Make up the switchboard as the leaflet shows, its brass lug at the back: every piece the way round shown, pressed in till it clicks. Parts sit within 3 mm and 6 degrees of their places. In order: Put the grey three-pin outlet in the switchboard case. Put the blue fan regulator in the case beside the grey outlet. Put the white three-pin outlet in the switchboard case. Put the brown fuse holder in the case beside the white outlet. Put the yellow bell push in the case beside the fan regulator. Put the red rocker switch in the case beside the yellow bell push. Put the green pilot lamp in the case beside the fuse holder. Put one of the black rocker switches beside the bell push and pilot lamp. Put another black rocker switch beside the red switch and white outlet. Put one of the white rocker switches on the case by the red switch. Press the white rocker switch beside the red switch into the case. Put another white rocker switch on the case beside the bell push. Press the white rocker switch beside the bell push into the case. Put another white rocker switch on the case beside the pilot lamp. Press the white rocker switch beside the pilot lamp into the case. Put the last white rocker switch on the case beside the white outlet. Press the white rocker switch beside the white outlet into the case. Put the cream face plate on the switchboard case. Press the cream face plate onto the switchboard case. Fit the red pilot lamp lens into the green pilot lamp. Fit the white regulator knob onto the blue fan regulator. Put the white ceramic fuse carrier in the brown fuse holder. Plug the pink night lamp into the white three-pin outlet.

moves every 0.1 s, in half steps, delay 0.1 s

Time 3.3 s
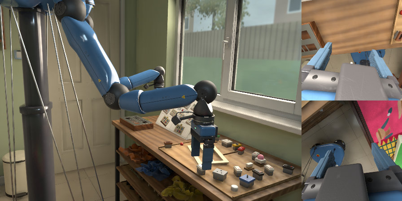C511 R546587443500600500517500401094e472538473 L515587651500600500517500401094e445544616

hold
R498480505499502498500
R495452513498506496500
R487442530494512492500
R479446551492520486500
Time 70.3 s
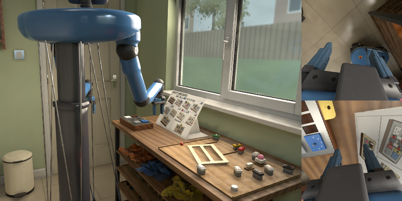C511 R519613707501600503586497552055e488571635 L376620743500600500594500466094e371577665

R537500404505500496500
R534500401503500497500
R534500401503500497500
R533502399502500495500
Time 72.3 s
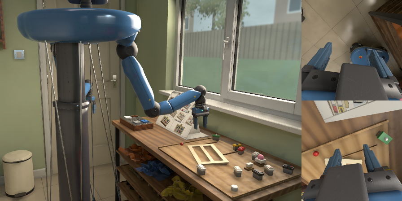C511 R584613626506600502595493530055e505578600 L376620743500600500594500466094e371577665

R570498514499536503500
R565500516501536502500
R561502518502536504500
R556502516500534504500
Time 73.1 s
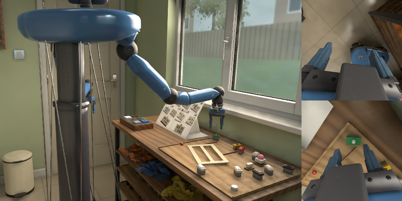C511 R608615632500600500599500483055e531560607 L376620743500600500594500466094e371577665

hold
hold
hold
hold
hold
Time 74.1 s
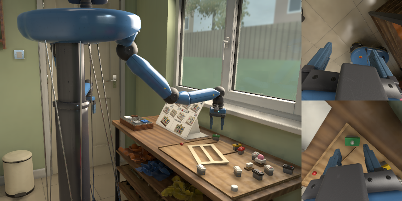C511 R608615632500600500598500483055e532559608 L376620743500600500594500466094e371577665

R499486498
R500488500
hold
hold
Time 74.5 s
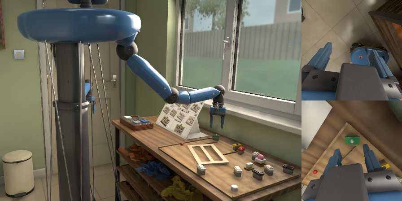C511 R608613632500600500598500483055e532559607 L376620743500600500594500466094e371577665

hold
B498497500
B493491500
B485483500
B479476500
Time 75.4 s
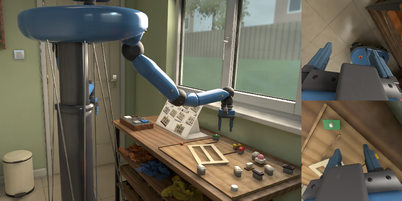C511 R618613614500600500598500482055e541559592 L386620725500600500594500466094e380577649

R496498506 B489488500
hold
hold
hold
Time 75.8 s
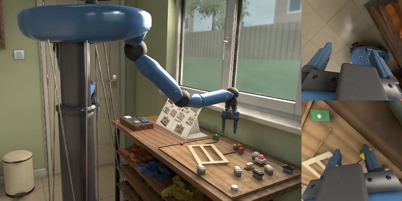C511 R621613609500600500598500483055e545559585 L389620720500600500594500466094e384577642

hold
hold
hold
hold
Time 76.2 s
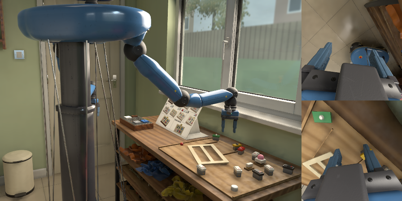C511 R621613609500600500598500483055e544559585 L388620721500600500594500466094e383577643

hold
hold
R506498489500488500500
R513498472500476500500
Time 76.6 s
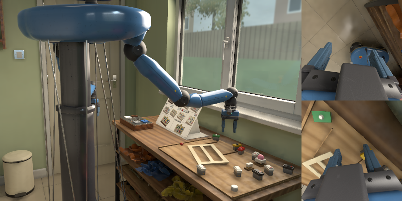C511 R621613609500600500599500484055e545559585 L388620721500600500594500466094e383577642

R518500463500470500500
R521500460500466500500
R521500460500464500500
R519502460500464500500
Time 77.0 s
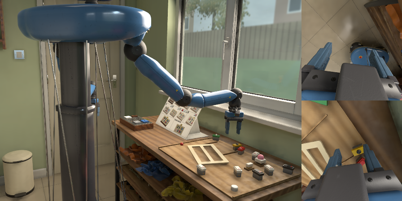C511 R625613601500600500600500508055e547557582 L388620721500600500594500466094e383577642

R515508467500468500500
R513512472500476500500
R507508486500486500500
R502502495
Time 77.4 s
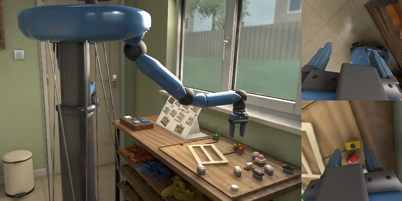C511 R628615594500600500596500529055e550555579 L388620721500600500594500466094e383577642

hold
hold
hold
hold
R501520497
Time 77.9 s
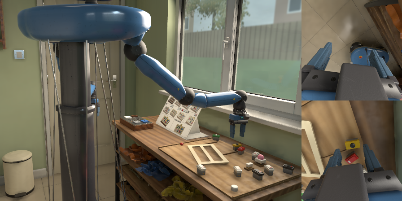C511 R628615594500600500595500530055e550555579 L388620721500600500594500466094e383577642

R501540497500502500500
R501542497
R502536499
R500532500
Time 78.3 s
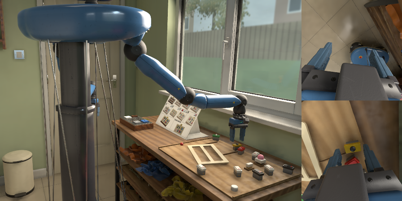C511 R629622594500600500596500529055e551554579 L388620721500600500594500466094e383577642

R500528500
R500516500
hold
hold
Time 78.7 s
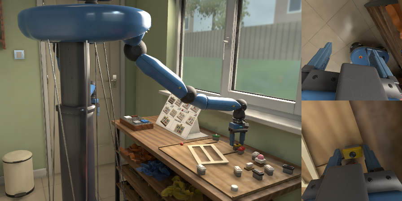C511 R629627594500600500596500529055e552552579 L388620721500600500594500466094e383577642

hold
hold
R500500500500500500460
R500500500500500500460
R500498500500500500460
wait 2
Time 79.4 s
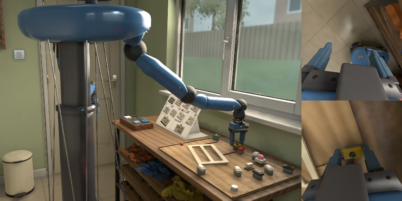C511 R629627594500600500596500529048e552552579 L388620721500600500594500466094e383577642

R499500498500500500460
R499500498500500500490
R500500500500500500490
R498486501500500500490
R498464501501500497500
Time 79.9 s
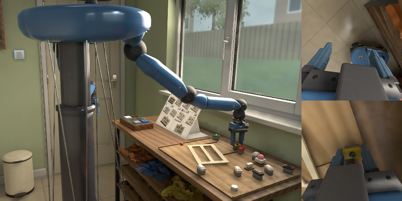C511 R629627593500600500596500529044e552552579 L388620721500600500594500466094e383577642

R491444504
R476432509501498497500
R454436519501498497500
R434450528501498497500
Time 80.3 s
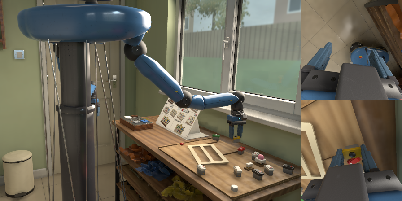C511 R625614595503600501595497530044e547558578 L388620721500600500594500466094e383577642

R419468535500496496500
R411484541500496496500
R408494544503496497500
R407500547505496496500
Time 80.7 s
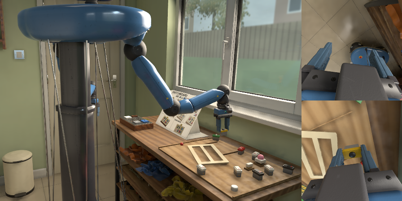C511 R607608603507600502594493532044e532570580 L388620721500600500594500466094e383577642

R406502550505496496500
R408502553505496496500
R409500555505496496500
R409502557505496496500
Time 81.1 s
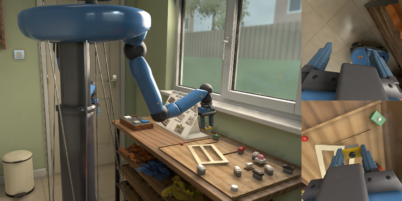C511 R587608614511599505593488535044e515579580 L388620721500600500594500466094e383577642

R410502559504494498500
R410502559504494500500
R413500560505496502500
R415500563505496502500
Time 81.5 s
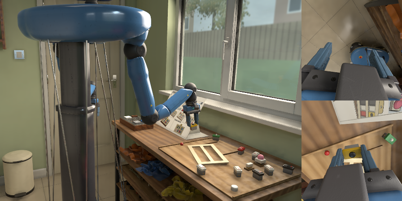C511 R567608627513599508591485537044e502583579 L388620721500600500594500466094e383577642

R414502566505496502500
R415502568505496502500
R417502569504494505500
R418500571503494505500
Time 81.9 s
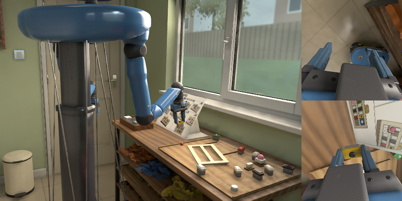C511 R548608641512599512590484540044e495584579 L388620721500600500594500466094e383577642

R419500572503496505500
R421500573503496505500
R423500573501496506500
R422502575500496504500
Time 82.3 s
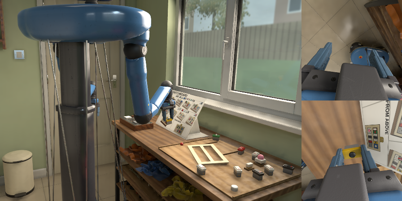C511 R531608657508599514590487543044e492584584 L388620721500600500594500466094e383577642

R424500579498496505500
R428500577498494505500
R428500579496496506500
R431500580495496504500
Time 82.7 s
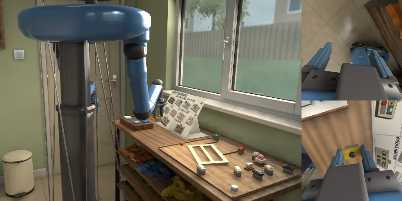C511 R514609674504599512588491546044e491581594 L388620721500600500594500466094e383577642

R434498581495496503500
R434500581495496503500
R436500580495496503500
R440500580495496503500
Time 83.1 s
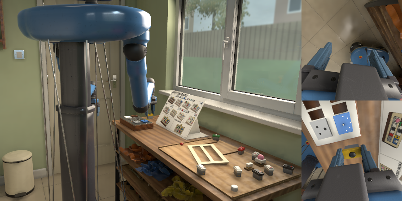C511 R499609692502600507587495549044e489575610 L388620721500600500594500466094e383577642

R446504575495496503500
R452508568496496502500
R466516551496498502500
R484526527496498500500
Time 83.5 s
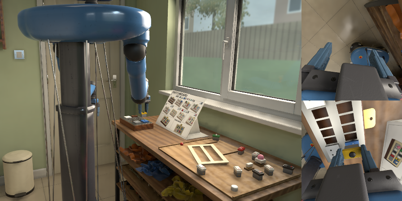C511 R488610707501600502586498551044e485564625 L388620721500600500594500466094e383577642

R493524510
R499512503500500500500
R502502499
hold
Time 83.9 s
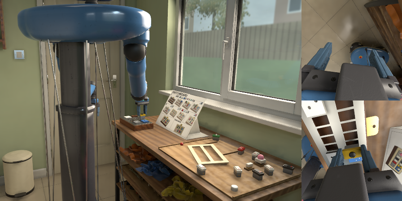C511 R486615710501600500586499552044e484560630 L388620721500600500594500466094e383577642

hold
R501506502
R501512502499502503500
R501516502
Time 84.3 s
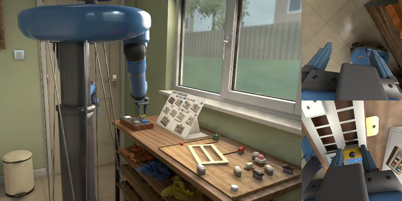C511 R486616710500600500586500551044e484560630 L388620721500600500594500466094e383577642

R500518500500500500500
R498518501
R498516501
R500508500
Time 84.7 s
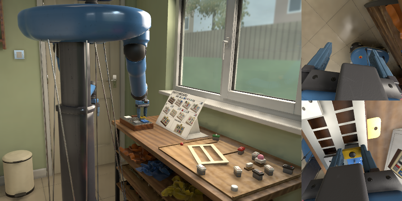C511 R486620710500600500586500551044e484559630 L388620721500600500594500466094e383577642

hold
R501500497
hold
R501502497
R501508497
